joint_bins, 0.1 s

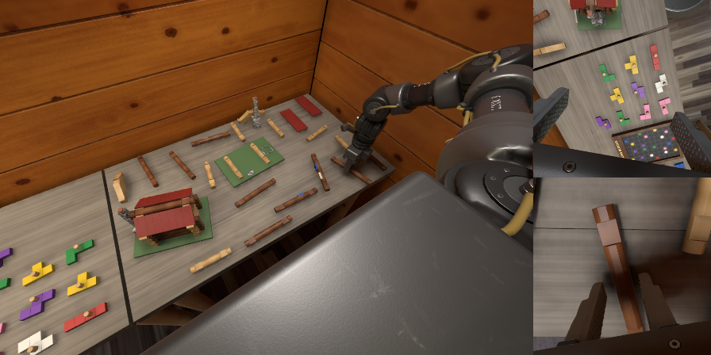R joints 85 73 -125 88 -50 0 -87, 383 -596 832, 0 0 -100, 21 -98 0, 36. L joints 144 29 -133 99 -72 42 -153, 508 299 1264, 0 0 -100, -85 53 0, 110. Torso joints 814. Base. Camera 111 -39 1499, 49 -31 -82, -53 -85 0

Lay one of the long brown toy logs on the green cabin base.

125 127 128 127 131 128 128 83 128 128 128 128 128 128 128 255 128 128 128 128
